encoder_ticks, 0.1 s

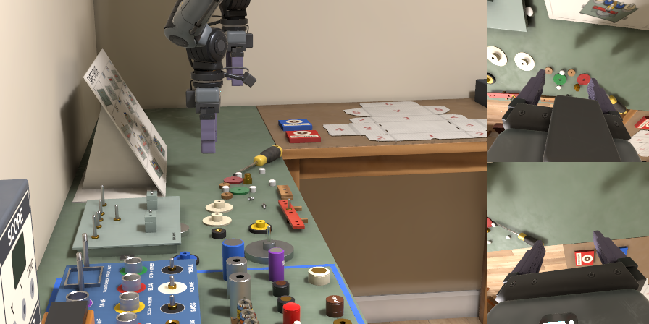R joints 19 60 -86 123 -40 -56 -60, 138 -223 180, 1 3 -100, 6 -100 -3, 94. L joints 27 38 -88 99 -50 -51 126, 218 149 108, 0 0 -100, -8 -100 0, 84. Torso joints 716. Base. Camera 267 1793 526, -7 -96 -27, -100 8 -2
2261,2728,1065,3450,1595,1415,1361,94,2361,2476,1048,3178,1478,1465,3484,84,716,0,0,2048

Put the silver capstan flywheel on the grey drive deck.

2261,2727,1065,3449,1594,1414,1361,94,2361,2566,1010,3209,1570,1501,3390,44,716,0,0,2048
